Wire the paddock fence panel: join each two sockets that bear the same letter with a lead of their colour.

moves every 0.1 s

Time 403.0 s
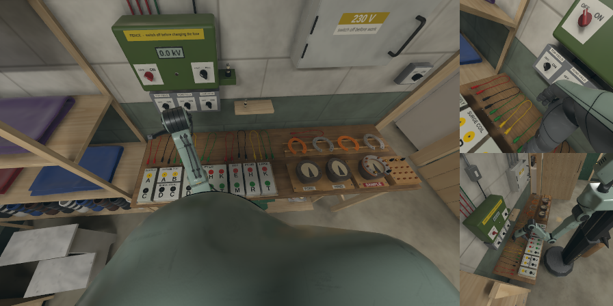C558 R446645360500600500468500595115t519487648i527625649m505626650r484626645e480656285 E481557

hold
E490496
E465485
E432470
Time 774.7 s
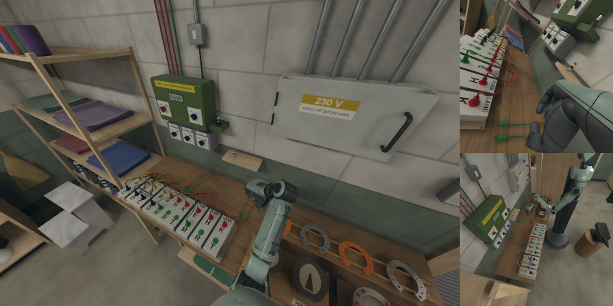C539 R530671365496599510447490584009t523536629i523577631m508552589r486549580e515663274 E438538

hold
hold
hold
R501505499
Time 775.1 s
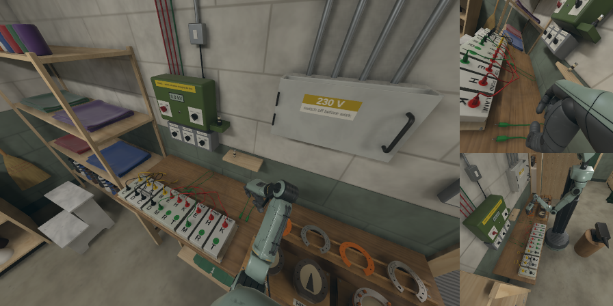C539 R530671365496599510447490584009t523536629i523577631m508552589r486549580e515663274 E438538

R499513500
R498523501
R499532501
R500539500
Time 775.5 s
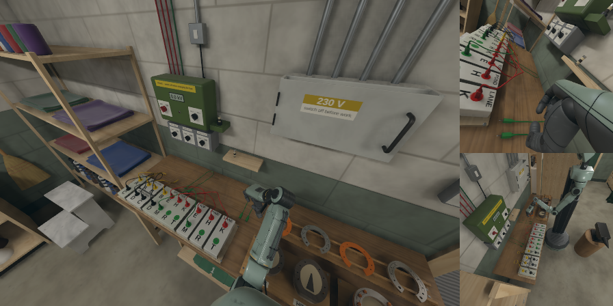C539 R530683365496599509447490584009t523536629i523577631m508552589r486549580e513665270 E438538

R500543500
R499541500
R499535500
R499525500
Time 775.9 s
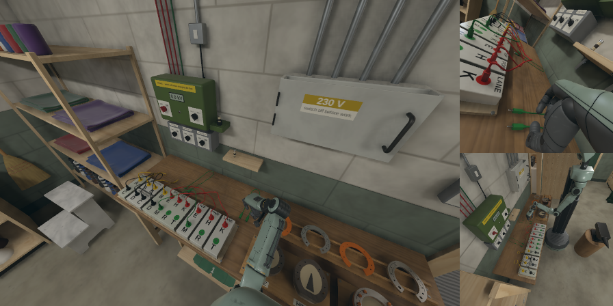C539 R529700365496599509447490584009t523536629i523577631m508552589r486549580e510668265 E438538

R500515500501500500500
R500507500
R500502500500500500500
hold
hold
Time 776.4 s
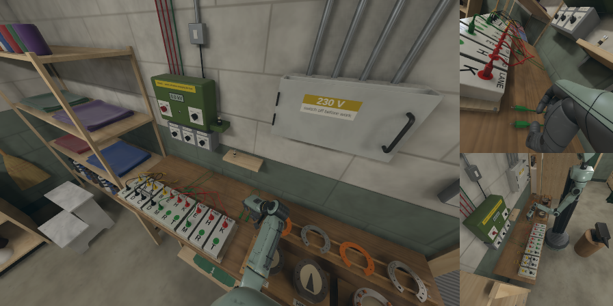C539 R529703365496599510447490584009t523536629i523577631m508552589r486549580e510668264 E438538

R498504498500502500500t500499500i500501500
R496510495500504500500
R495515493500504500500
R495516494501505500500
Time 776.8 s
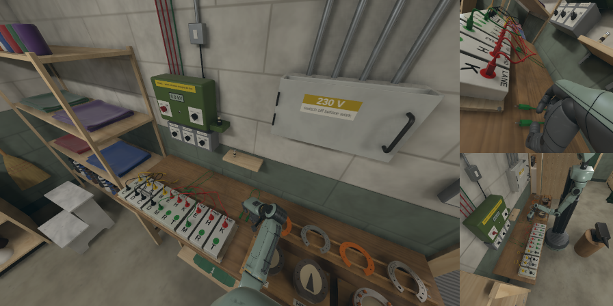C539 R528707364496599510451490587010t522535629i523577631m508552589r486549580e508670261 E438538

R497515496
R499512499
R500508500
R500505500
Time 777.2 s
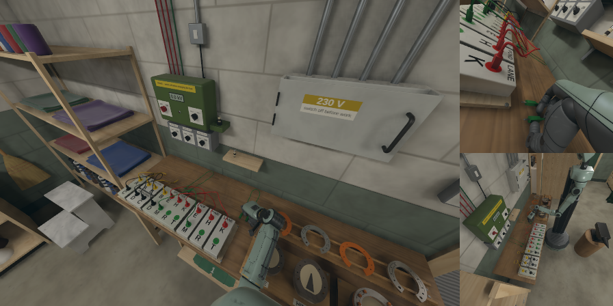C539 R527712363496599510454489588011t522535629i523577631m508552589r486549580e506671258 E438538

R500503500
hold
hold
Rt500502500i500498500
Rt500505500i501495500
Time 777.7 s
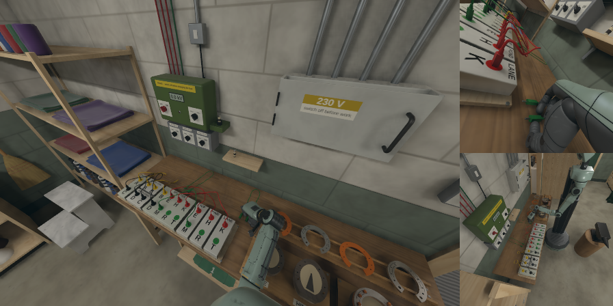C539 R527713363497599511454489588009t523536629i523577631m508552589r486549580e506671258 E438538

Ri501495500
Ri501495500
Ri501495500
Ri500495500
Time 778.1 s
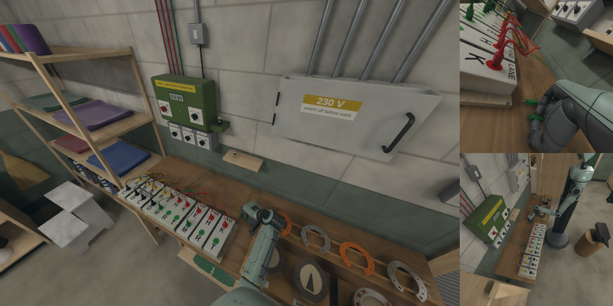C539 R527713363497599511454489588002t522540629i525571631m508552589r486549580e506671258 E438538

Rt500501498i500496498
Rt501512492i502487491m500500497r500500497
Rt503522486i505479485m500500496r500500496
Rt503524486i505478484
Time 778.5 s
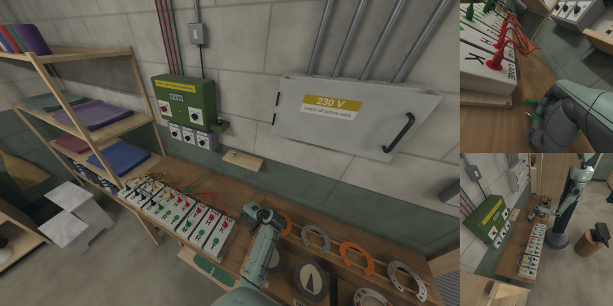C539 R527713363497599511454489588000t523542627i525568630m508552586r487549577e506671258 E438538

Rt503525486i505476484m500500496r500500497
R500498500t503525486m500500496r500500497
R500496500i505475483m500500496r500500497
R499490501t503525485i505475482m500500496r500501497
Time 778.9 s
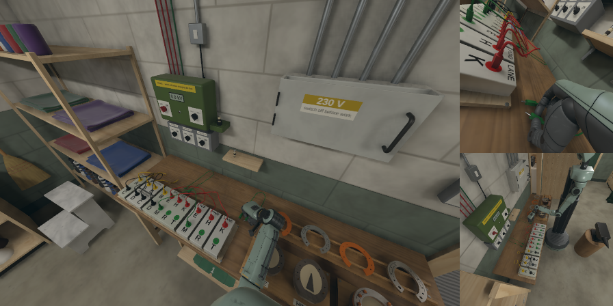C539 R527712363497599511454489588000t523543628i525568631m508552581r487549573e506671258 E438538

R498483503m500500496r500501497
R496473507499502499500
R493464511499504497500m500501497r500501497
R489458514498507494500
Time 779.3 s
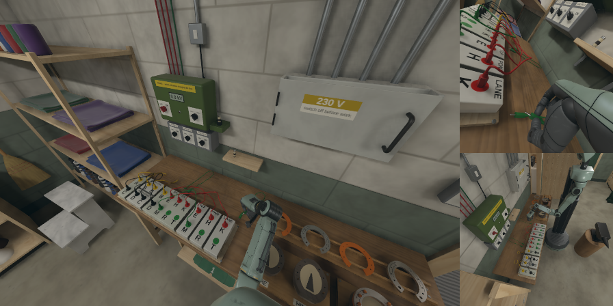C539 R525698366500600510457492590000t523543628i525568631m508553577r486550569e506670261 E438538

R487453516497510491500
R485448513499510487500i505475481m500501499r500501498
R484445507501507484500
R483442497504502482500
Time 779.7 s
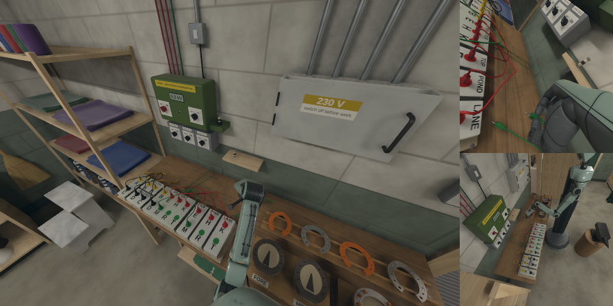C539 R519674371523597509468499595000t523543628i525568631m508554576r486551567e502667270 E438538

R483439489506498481500
R482439485507496480500
R480441484507496478500
R475447484507497478500
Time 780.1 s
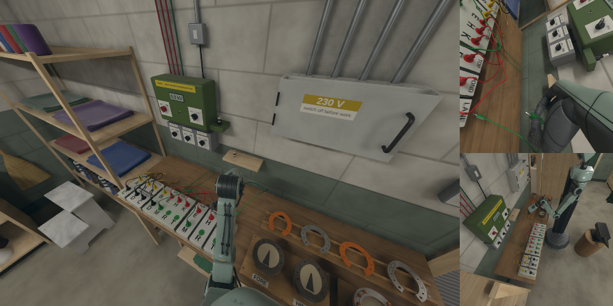C539 R512647365551583521464498593000t523543628i525568631m508554576r486551567e495666274 E438538

R471454484507499478500
R470458483507499478500
R470461483507499479500
R472463484507500480500
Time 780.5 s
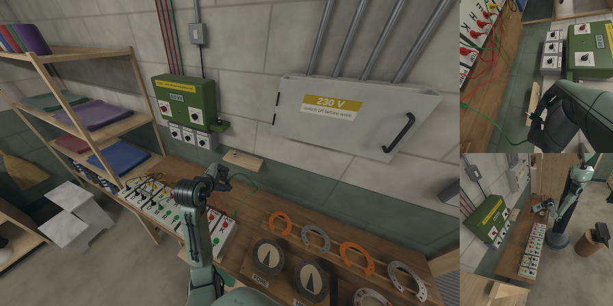C539 R500627357573561531462499593000t523543628i525568631m508554576r486551567e483665275 E438538

R476465487505500483500
R482466491504500487500
R491466496503500491500
R497464500502500493500
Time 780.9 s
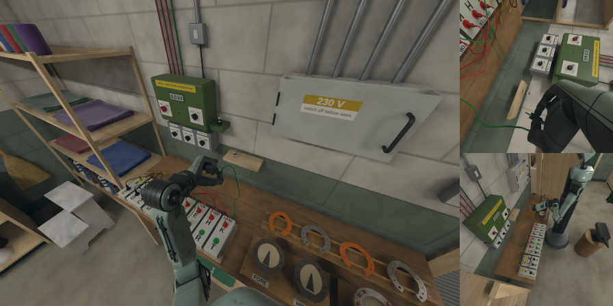C539 R494611354583545534462499593000t523543628i525568631m508554576r486551567e472662278 E438538

R497456501503500491500
R492448500505500487500
R487444499506500485500
R482447499505500486500
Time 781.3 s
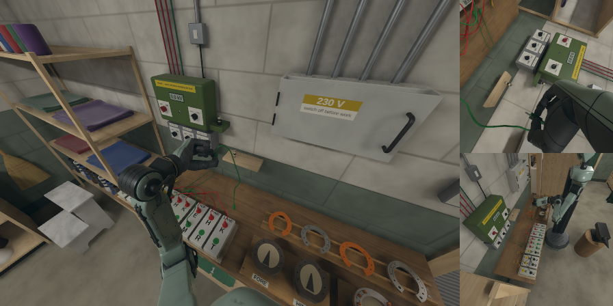C539 R490587354589526537462500592000t523543628i525568631m508554576r486551567e461653289 E438538

R478462499504500490500
R474477499503499493500
R469490499
R464498499
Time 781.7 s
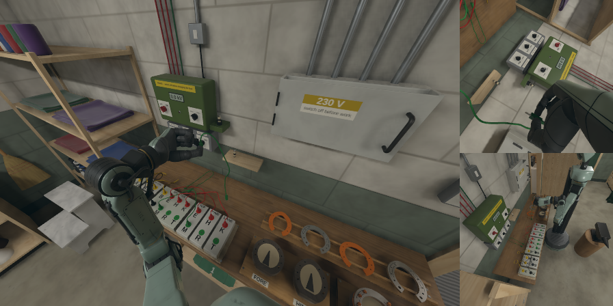C539 R477578354591518538461500592000t523543628i525568631m508554576r486551567e450647290 E438538

R458500499500499500500
R453500499500498500500
R449500499501498500500
R447500498500498500500
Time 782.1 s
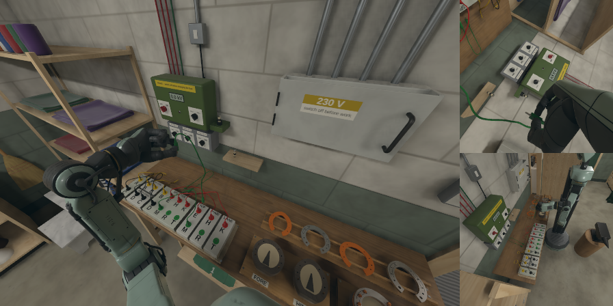C539 R455578353590517540459500591000t523543628i525568631m508554576r486551567e439644284 E438538

R447500498500498500500
R448500499500498500500
R452501499500498500500
R458500499500498500500t503524485i506475480
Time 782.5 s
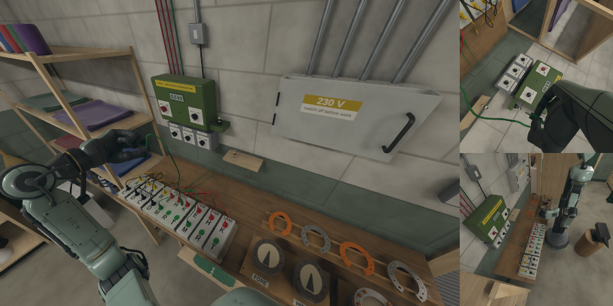C539 R433578353589517542457500590000t523543628i525568631m508554576r486551567e429640278 E438538

R464500499500498500500
R468500499500498500500
R473500499
R477500499
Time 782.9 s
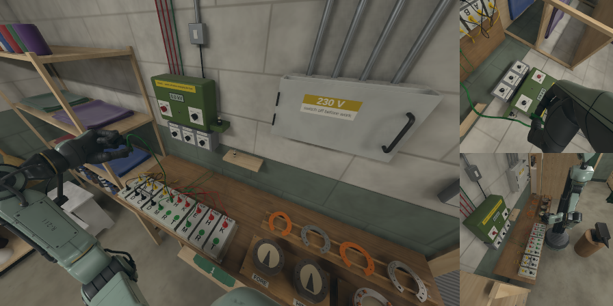C539 R419578352588517544456500590000t523543628i524568631m508554576r486551567e423635276 E438538

R482500500500499500500
R487500500
R493499500
R497500500500499501500
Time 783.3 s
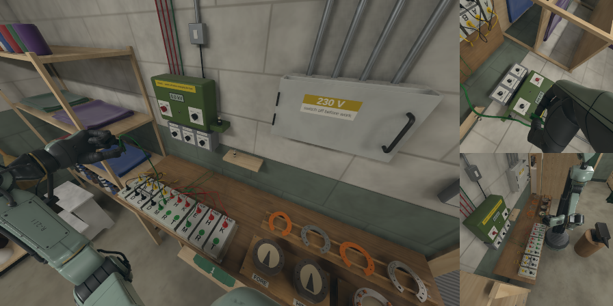C539 R414578352588517544455500589000t523543628i524568631m508554576r486551567e420633275 E438538

R499500500
hold
hold
hold
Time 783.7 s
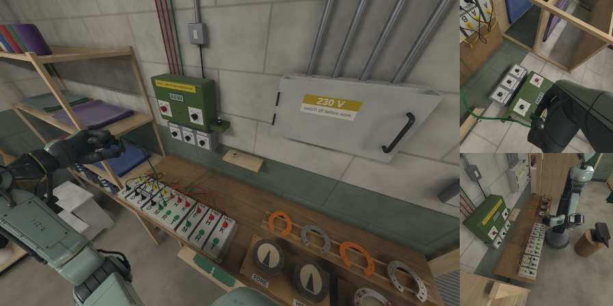C539 R414578352588518545455500589000t523543628i524568631m508554576r486551567e420633275 E438538

hold
hold
hold
hold
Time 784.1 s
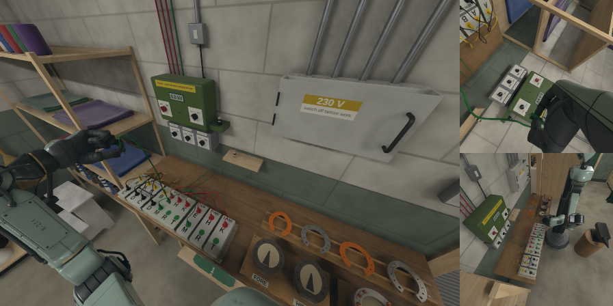C539 R414578352588518545455500589000t523543628i524568631m508554576r486551567e420633275 E438538

hold
hold
hold
hold
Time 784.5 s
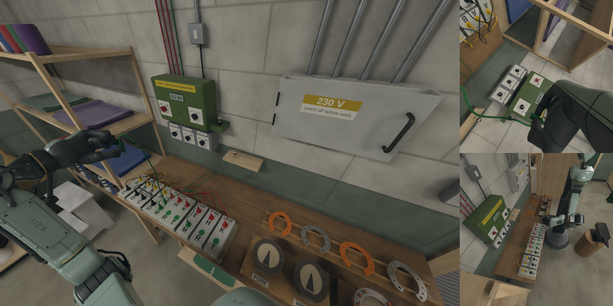C539 R414578352588518545455500589000t523543628i524568631m508554576r486551567e420633275 E438538

hold
hold
hold
hold
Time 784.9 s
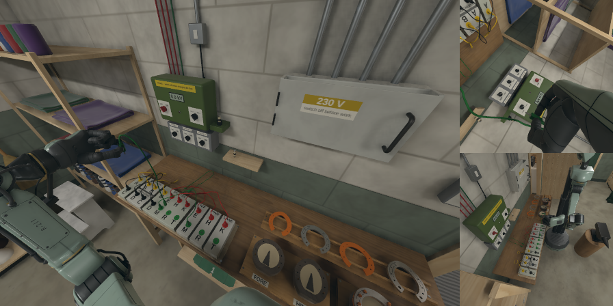C539 R414578352588518545455500589000t523543628i524568631m508554576r486551567e420633275 E438538

hold
hold
hold
hold
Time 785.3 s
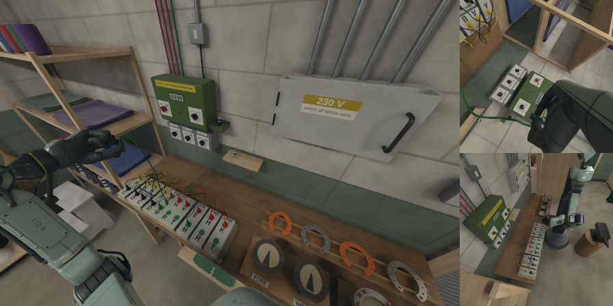C539 R414578352588518545455500589000t523543628i524568631m508554576r486551567e420633275 E438538

Rt503524486i506474479
hold
hold
hold
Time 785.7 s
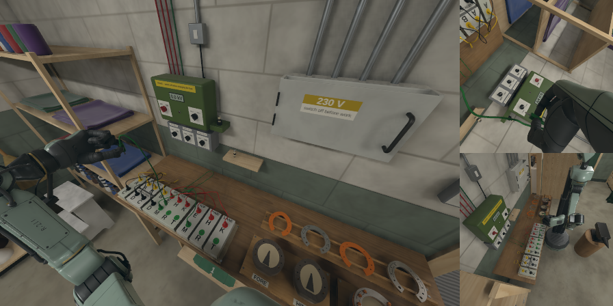C539 R414578352588518545455500589000t523543628i525567631m508554576r486551567e420633275 E438538

hold
hold
hold
hold
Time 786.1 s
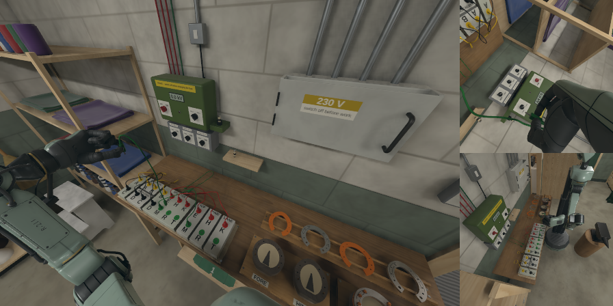C539 R414578352588518545455500589000t523542628i525567631m508554576r486551567e420633275 E438538

R500505499
R499511499
R498520499
R498529499
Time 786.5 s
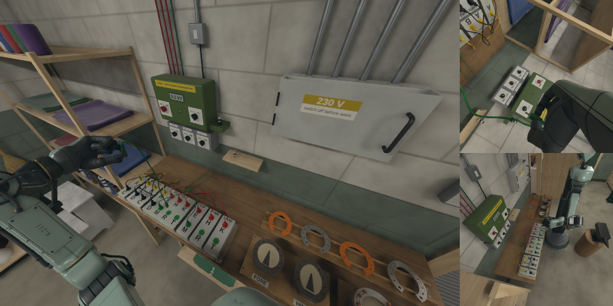C539 R413585352588518545455500589000t523542628i525567631m508554576r486551567e422636273 E438538

R497537498
R498540499
R504540502
R511538506
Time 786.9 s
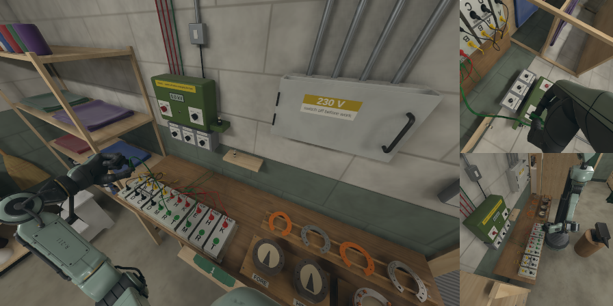C539 R414602352588517545455500589000t523542628i525567631m508554576r486551567e430646269 E438538

R520535511
R527532516
R532530518
R535529519
